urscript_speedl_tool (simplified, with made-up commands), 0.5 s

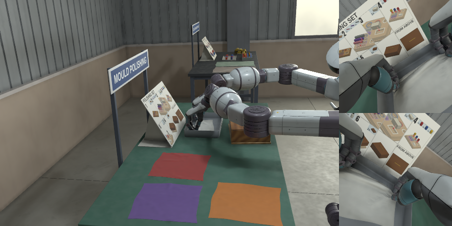R 156 704 2004, 1 100 0, -98 1 22, 0, tips 24 57 152, 30 77 153, 6 60 154. L 109 703 1809, 1 100 0, 97 -1 -22, 0, tips 22 -54 153, 30 -66 153, 6 -61 154. Base. Camera 733, -2 31 95, 100 6 0

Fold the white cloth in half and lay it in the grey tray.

right: speedl(in_tool([0.000, 0.000, 0.000, 0.00, 0.00, 0.00]), a=5)
right: rq_move(204)
right: set_thumb([-0.005, -0.082, 0.019])
right: set_index([0.000, 0.022, 0.008])
right: set_middle([-0.001, 0.052, 0.007])
left: speedl(in_tool([0.000, 0.000, 0.000, 0.00, 0.00, 0.00]), a=5)
left: rq_move(206)
left: set_thumb([-0.005, 0.079, 0.020])
left: set_index([0.002, -0.046, 0.011])
left: set_middle([-0.001, -0.053, 0.007])
set_base([0.000, 0.000, 0.000])
